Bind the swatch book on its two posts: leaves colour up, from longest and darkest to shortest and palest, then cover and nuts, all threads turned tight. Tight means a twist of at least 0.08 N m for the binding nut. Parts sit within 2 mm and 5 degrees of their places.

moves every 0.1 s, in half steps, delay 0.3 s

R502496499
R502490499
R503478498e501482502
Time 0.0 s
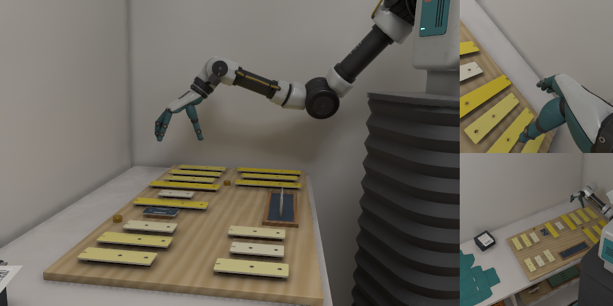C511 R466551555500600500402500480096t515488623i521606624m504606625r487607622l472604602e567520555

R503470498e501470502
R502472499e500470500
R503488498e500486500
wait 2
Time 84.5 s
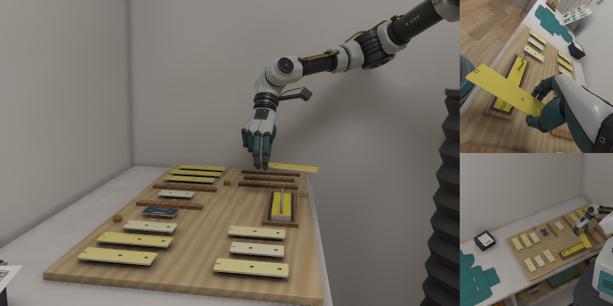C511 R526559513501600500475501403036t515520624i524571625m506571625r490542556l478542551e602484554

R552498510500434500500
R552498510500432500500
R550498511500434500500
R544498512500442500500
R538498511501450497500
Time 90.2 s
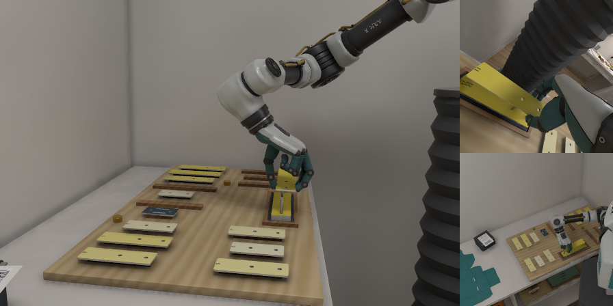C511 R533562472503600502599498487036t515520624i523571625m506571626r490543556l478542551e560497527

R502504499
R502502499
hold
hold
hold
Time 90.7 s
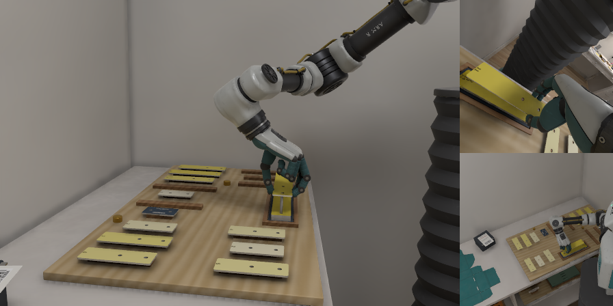C511 R532565472502600503599498487036t515520624i523571625m506571626r490543556l478542551e562501523

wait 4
R500498500
R500500500
R500502500
R502504499t500524494m500488496
R502502499
R502502499
R501502497
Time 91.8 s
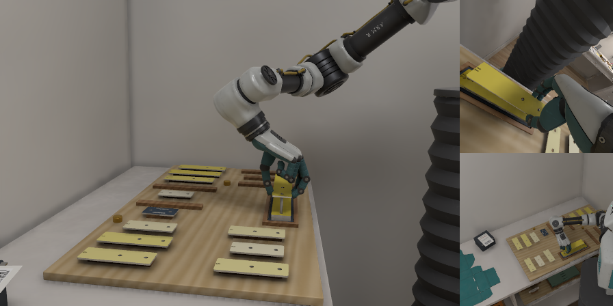C511 R532565473502600503599498487036t515520624i523571625m506571626r490543556l478542551e562502523

R501502497
R502502499
R502502499
R502504499
R502506499t503524494i500488498
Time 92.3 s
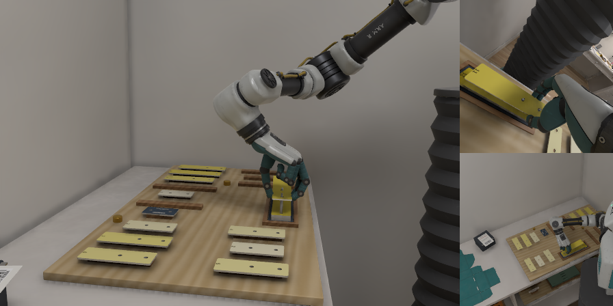C511 R532567473502600503599498487036t514520624i523571625m507571626r490543556l478542551e563503522

R502508499
R502508499
R502508499
R502508499
R502508499
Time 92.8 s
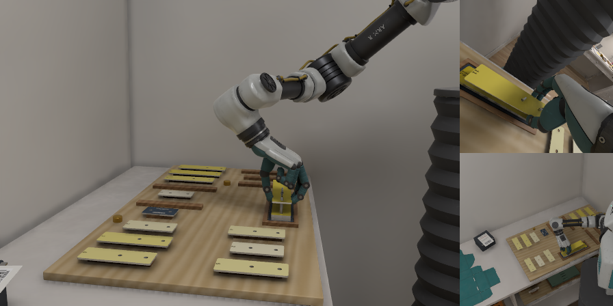C511 R532569473502600503599498487036t514520624i524571626m507571626r490543556l478542551e564505521

R502510499
R502510499
R502508499
R502508499t504524494m499487496
R502508499
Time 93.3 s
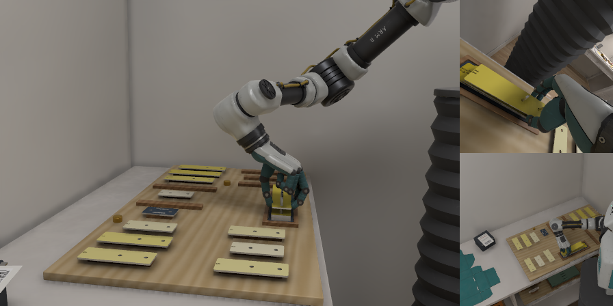C511 R532572473502600503599498487036t514520624i524571626m507571626r490543556l478542551e565508519

R502506499
hold
hold
hold
Rt501513498i499494499m499494498
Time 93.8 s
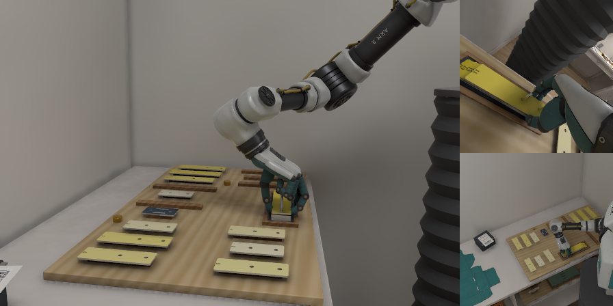C511 R532575473503600503599498487036t515520624i524571626m507571626r490543556l478542551e566510518

Rt500499500i500499500m500499500
Rt500498500i500502500m500502500
Rt500496500i500504500m500504500
Rt500494500i500509500m500509500r500499502l500499501
Ri500507499m500507499r500500504l501497503
Rt500499499i500503499m500504499r500499504l500499504
Rt500502500m500500499r500497504l500499503
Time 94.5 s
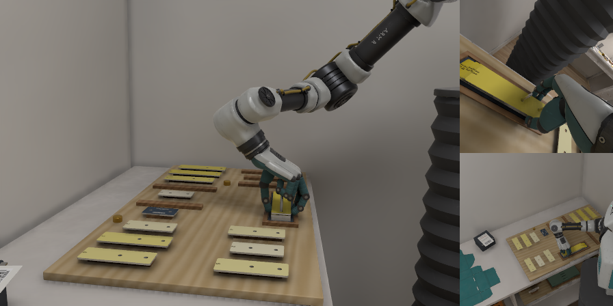C511 R532575473502600503599498487041t515517625i524573626m507573626r490543556l478542551e566510518

R501482497r500497504l500501504
R501458497r500499505l501499505
R495438498500504500500
R484428500502516499500r500500502
R467442502502534499500r500500501
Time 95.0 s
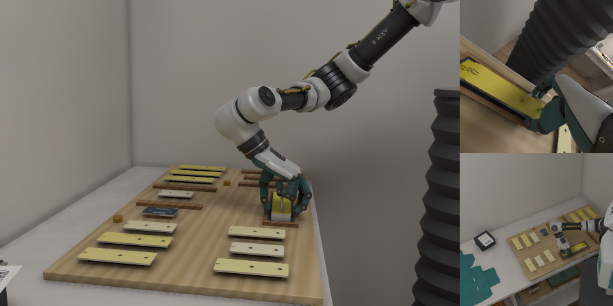C511 R532574473502600503599498487050t515514624i524579625m507580625r490540562l478540555e566509518

R446468503501552502500
R431486504501564502500
R431494504501568502500
R430494505500570504500
R432496506500568504500
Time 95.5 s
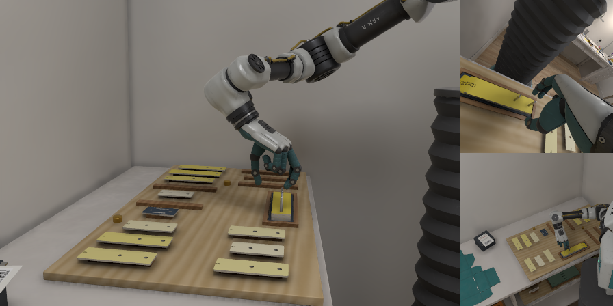C511 R524560473502600504593499463049t515515625i524579625m507579625r490540566l479539559e557492527

R433498508502566503500
R433500508502566503500
R433500508502566503500
R434498509502568503500
R433498512503568505500
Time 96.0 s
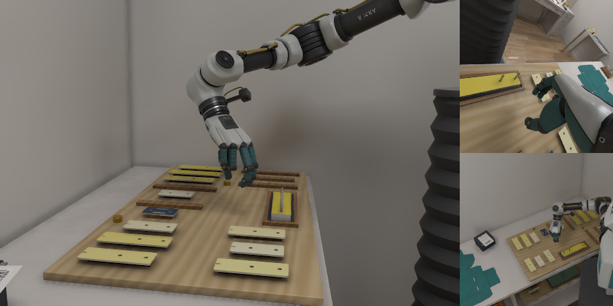C511 R507559475503600503557501418049t515515625i524579625m507579625r490540566l479539559e553483529

R437500515503566505500
R441500517502568503500
R443500521502568503500
R445500524504568503500
R448500527504568503500
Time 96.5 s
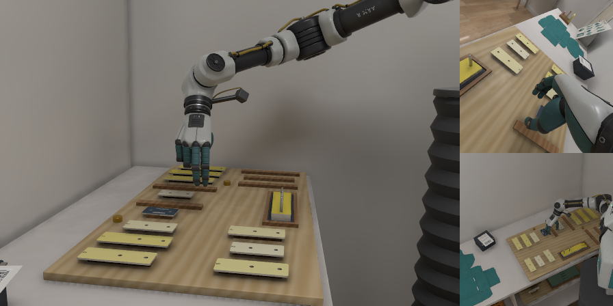C511 R488560478503600504497504400049t515515625i524579625m507579625r490540566l479539559e552480530

R455500530502566503500
R461500533502564503500
R470498537504560503500
R476498539504560503500
R483498544502560503500
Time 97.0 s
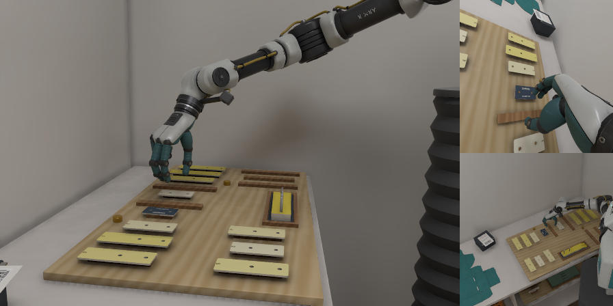C511 R472560485504600504437505422049t515515625i524579625m507579625r490540566l479539559e554482531

R490498547502560503500
R495496553502564503500
R502496556502566503500
R506496561502566503500
R512496567500568504500
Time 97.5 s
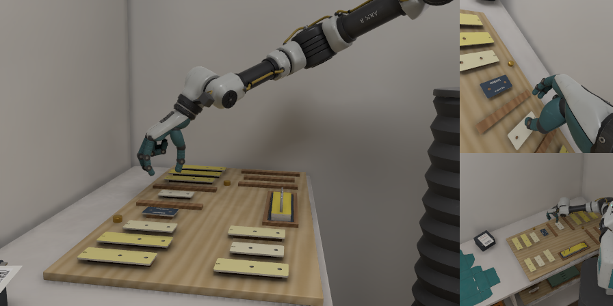C511 R463561498503600503403504475049t515515625i524579625m507579625r490540566l479539559e557485532

R520498569500568504500
R527500572502570503500
R530500575501570502500
R535502574501568502500
R540504576501568502500
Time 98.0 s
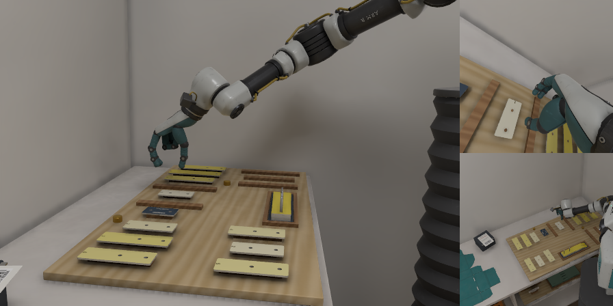C511 R465561516502600502407501537049t515515625i524579625m507579625r490540566l479539559e558482535

R547508579501568502500
R549508580501568502500
R552510581500568500500
R552512576500564500500
R549510567501556502500
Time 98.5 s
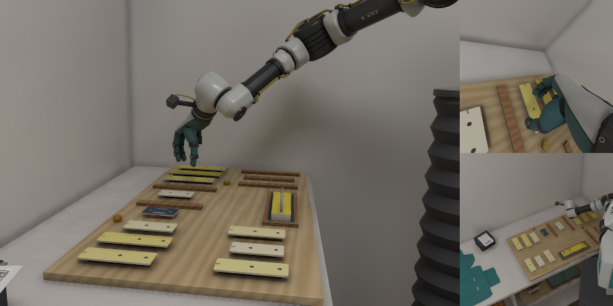C511 R475563537501600502449499586049t515515625i524579625m507579625r490540566l479539559e558479537

R541508553501544502500
R532504541500534500500
R524502526500524500500
R515498515502512499500
R510496506502506499500
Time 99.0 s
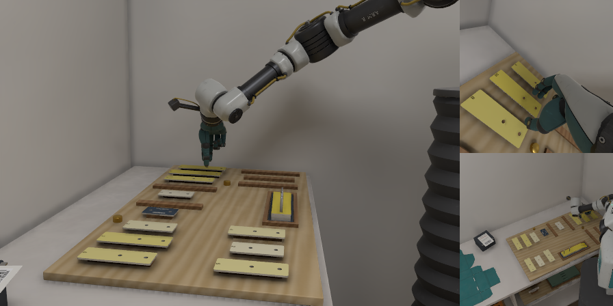C511 R487568556500600502502498600049t515515625i524579625m507579625r490540566l479539559e560481537

hold
hold
hold
hold
hold
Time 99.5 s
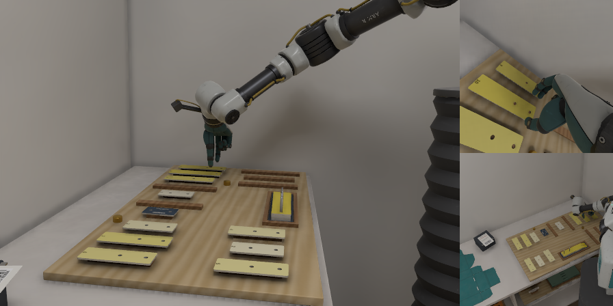C511 R490569561501600502514498599049t515515625i524579625m507579625r490540566l479539559e560483537

R505492497
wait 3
R500510496
R500528496
R503534494
R503526496501500502500
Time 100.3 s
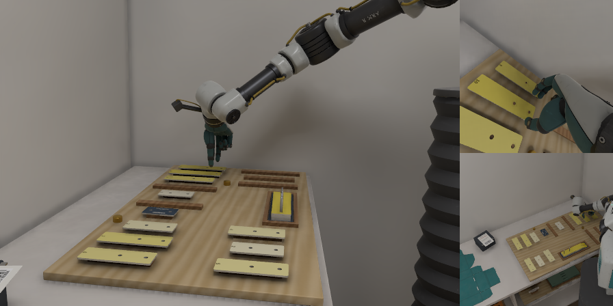C511 R490569561501600502514498599049t515515625i524579625m507579625r490540566l479539559e560482537

R503516496
R505508497
R503502498
R503500498
hold
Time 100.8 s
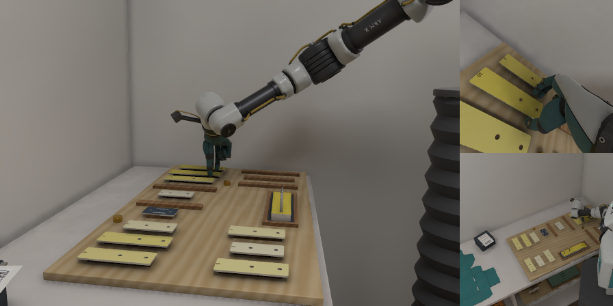C511 R490577560500600502514498599049t515515625i524579625m507579625r490540566l479539559e562495530

hold
hold
Rt500505500i500495500m500495500
hold
Rt500505500i500495500m500495500
Rt500505500i500496500m500495500
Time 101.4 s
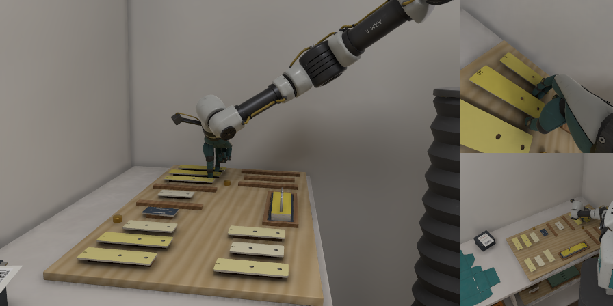C511 R490578560500600502514498599049t515515625i524579625m507579625r490540566l479539559e562496529

Rt500499500i500496500
Rt500504499i500499500m500499500
Rt501513497i499496499m499496498r500501498l500500498
Rt502523494i499493498m499493497r500500497l501500497
Rt502523494i499490498m499490497
Ri499488498m500489497r500500497l501501497
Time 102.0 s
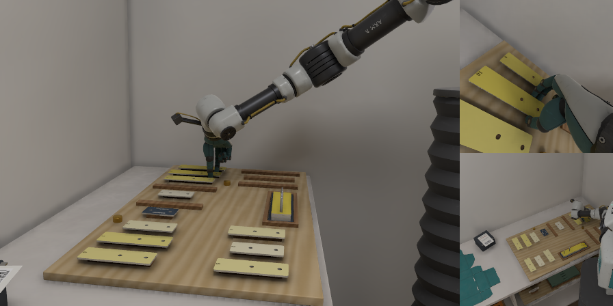C511 R490578560500600502514498599040t515518625i524573625m507573625r490540566l479539559e562496529

R500484496500498500500r500500497
R497464490500494500500l500500498
R485454469500478500500r500500497l500500498
R469456437501454497500
R458462416501440497500r500501497l500501498
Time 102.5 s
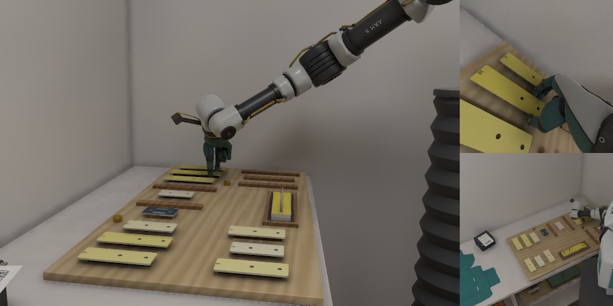C511 R490577560500600502513498599036t515522624i524573625m506573625r490540562l479540555e562495530

R455464411499436498500
R456468410499434498500
R462472411499434498500t501522495r500501498l500501499
R466474414497436499500
R467478417497438499500
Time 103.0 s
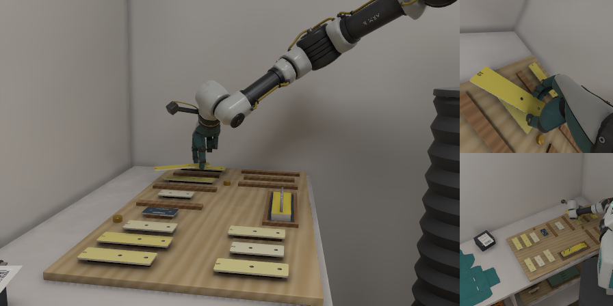C511 R480567544501600502472498596036t515521624i524573625m506573625r490541558l479540552e560484536

R471482420497436499500r499502499l500501499
R477486421497436499500
R481486421499436498500
R485490424499436498500
R489494428497434499500
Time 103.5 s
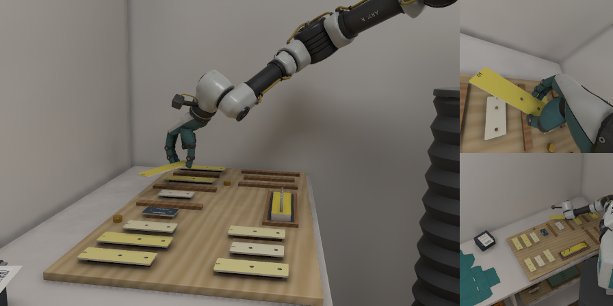C511 R471562523501600502425500567036t515521624i524573625m506573625r490542556l478541551e559481536

R496496431497436499500
R501496433499436498500
R506496437499436498500
R512496440499436498500
R518498446499440498500
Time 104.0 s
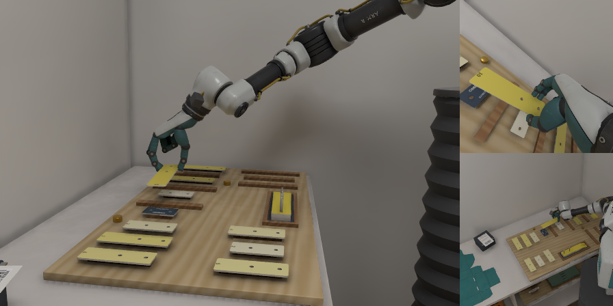C511 R466560501502600502400502505036t514521624i524573625m506573625r489543556l478542551e558484534

R524498452499442498500
R530496456497440499500
R536496462497440499500
R541494463499440498500
R549494465499440498500
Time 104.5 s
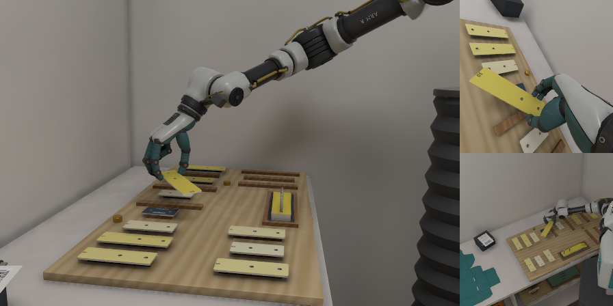C511 R469561485503600502414504449036t514521624i524573625m506573625r489543556l478542551e557485532

R557494470497436499500
R562496476498434501500
R567494481498434501500
R569494484497436499500
R571494488499436498500
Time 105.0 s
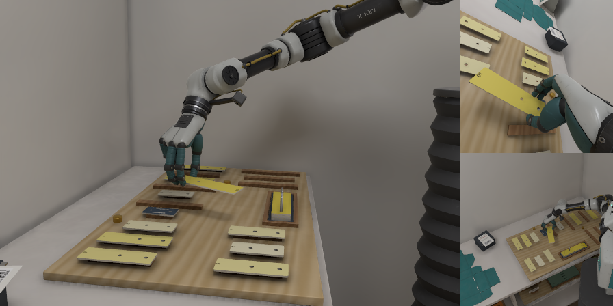C511 R479560476503600502450503413036t514521624i524573625m506573625r489543556l478542551e554480532

R576496492499434498500
R578496495499434498500
R577496498499434498500
R578494500499434498500
R579494502499434498500
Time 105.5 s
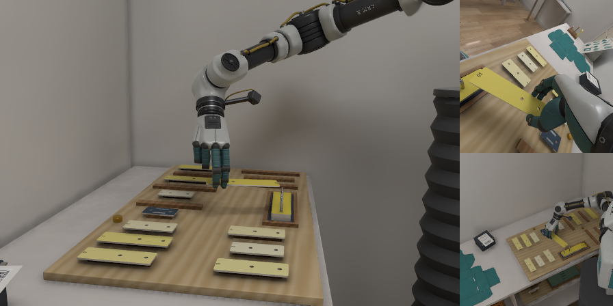C511 R499560471501600501516501401036t514521624i524573625m506573625r489543556l478542551e552476532

R580496503501436497500
R578498504501436497500
R576498505499436498500
R573496507499440498500t503522494
R566498507500446500500
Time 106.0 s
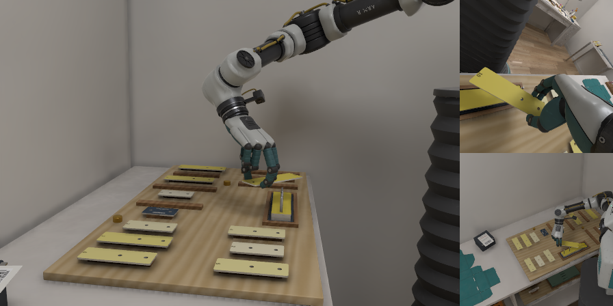C511 R520559471501600500571499429036t514521624i524573625m506573625r489543556l478542551e553477533

R553498505500456500500
R539498504500468500500
R527498503500480500500
R517498502502488499500
R507498501502494499500
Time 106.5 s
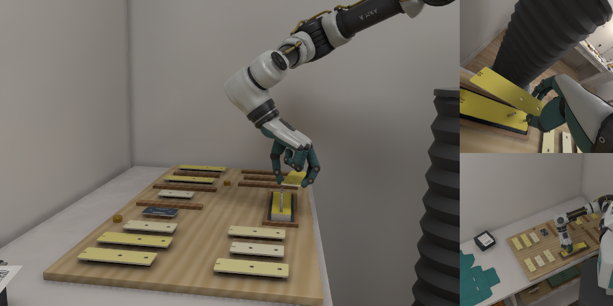C511 R538559472502600500597498475036t515521624i524573625m506573625r489543556l478542551e556482533

hold
hold
hold
hold
R501500497
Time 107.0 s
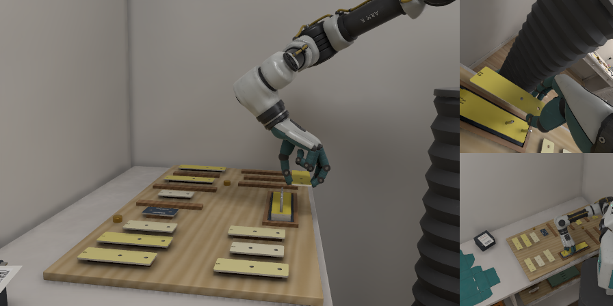C511 R542559473502600500599498486036t515521624i524573625m506573625r489543556l478542551e557484534

R499500498
hold
hold
R501498497
hold
R489498497
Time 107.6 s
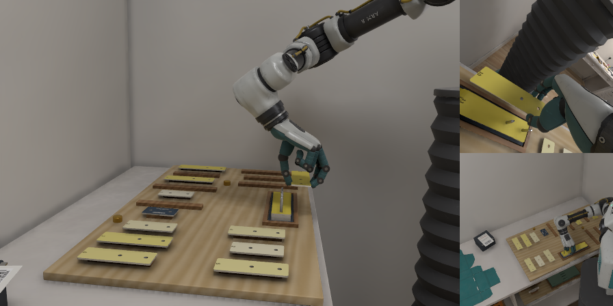C511 R542560473502600500599498486036t515521624i524573625m506573625r489543556l478542551e558485533

R472500495503500501500t501521495
R462504494
R461508492504498500500
R471510493
R483510494
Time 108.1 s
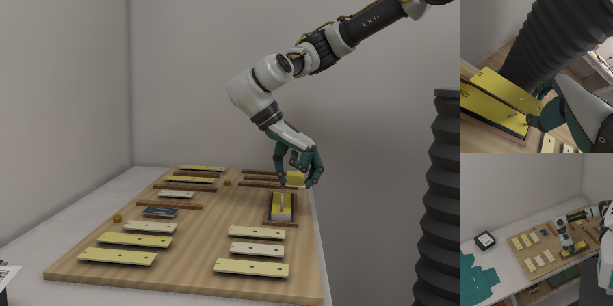C511 R537560473502600501599498486036t515521624i524573625m506573625r489543556l478542551e559489531

R492508498
R499508498
R502506499
R502504499
hold
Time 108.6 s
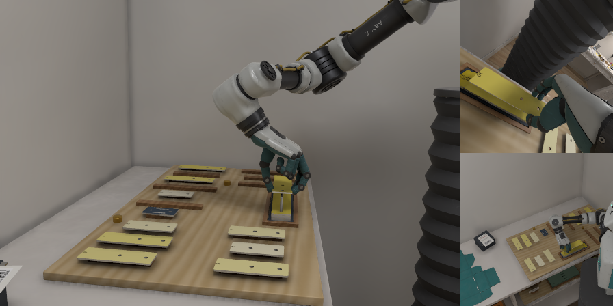C511 R531563472502600502599498487036t515521624i524573625m506573625r489543556l478542551e561500524

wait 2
R502498499
R502500499
R502502499
R502504499
R501504497
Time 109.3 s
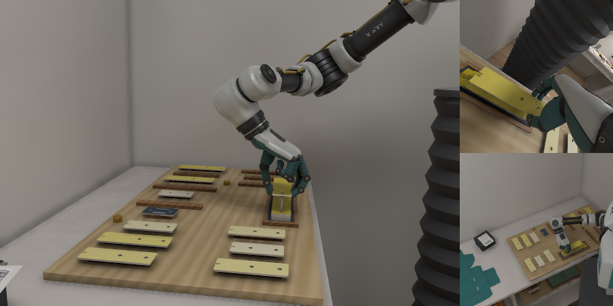C511 R531565472502600502599498487036t515521624i524573625m506573625r489543556l478542551e562502523

R501502497
R502502499
R502502499
R502502499
R502502499
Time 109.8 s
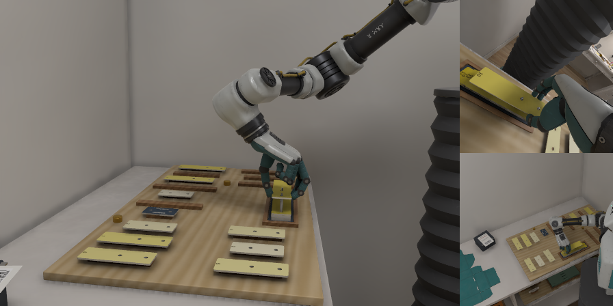C511 R531566472502600502599498487036t515521624i524573625m506573625r489543556l478542551e562503522

R502504499
R501506497
R501508497
R502508499
R502506499
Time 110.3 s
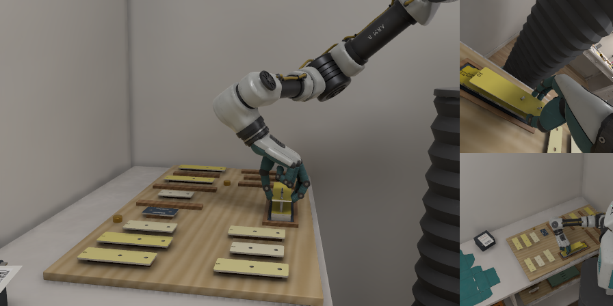C511 R531568472502600502599498487036t515521624i524573625m506573625r489543556l478542551e563505521

R502506499
R502508499
R501508497
R501506497
R502506499
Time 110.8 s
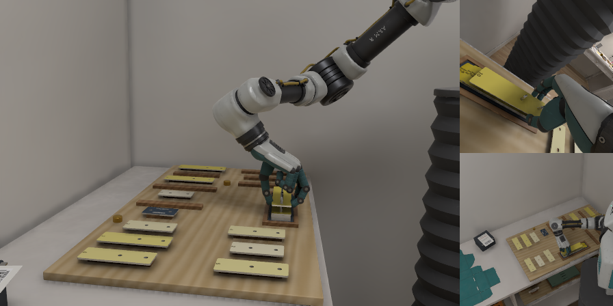C511 R531571472502600502599498487036t515521624i524573625m506573625r489543556l478542551e564507520

R502506499i498488497
R502506499
R502506499
hold
hold
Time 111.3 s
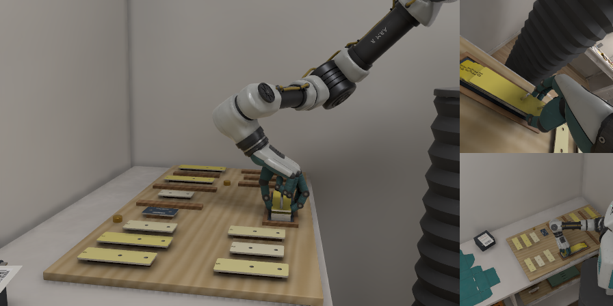C511 R531573472502600502599498487036t515521624i524573625m506573625r489543556l478542551e565509518

hold
Rt501511498i500494499m500495499
Rt500499500i500499500m500499500
Rt500498500i500502500m500502500
Rt500496500i500504500m500504500
Rt500495500i500506500m500506500r500499502l500499501
Rr501496504l501497503
Rt500498500i500502500m500502500r500499505l501498506
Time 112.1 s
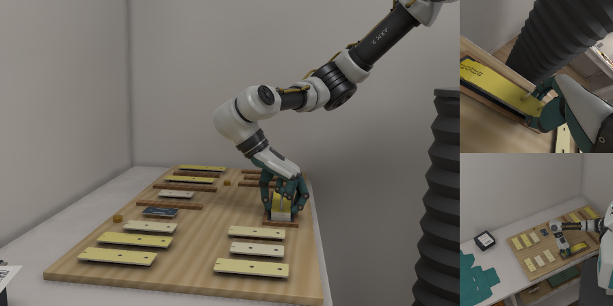C511 R531575472502600502599498487040t515518624i523573625m506573625r489543556l478542551e566510517

Rr500499503l501499504
R501482497r500501505l500500502
R501458497l500500502
R494442501502508499500
R478436506502520499500r500500502
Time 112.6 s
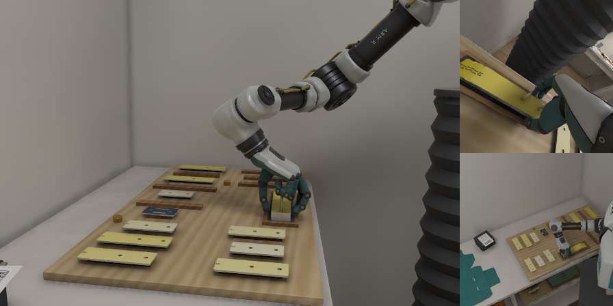C511 R531575472502600502599498487049t515514624i523579625m506579625r490541561l478540556e566510517

R457448510500536500500l500500502
R439474514501554502500
R426490516501566502500r500499501l501500501
R423494518501568502500l501500501
R424494520502568503500
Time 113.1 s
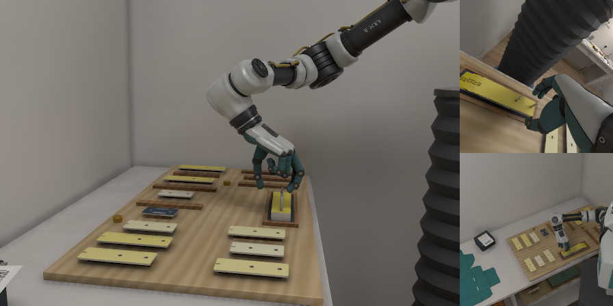C511 R526561473502600503596499472049t515514624i523579625m506579625r490541565l478540558e558495526

R427496520500568504500
R428496522500568504500
R428496522502568503500
R430496523502568503500
R430496523502566503500
